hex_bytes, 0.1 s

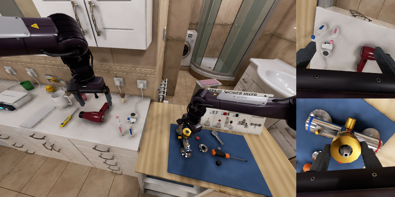R 243 608 370, 0 100 0, -41 0 91, 55. L -227 333 344, 0 100 0, -100 0 0, 110. Base. Camera 734, 0 66 75, 100 0 0

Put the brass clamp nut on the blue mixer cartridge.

80B806826800800800983800800800800800800000800800800
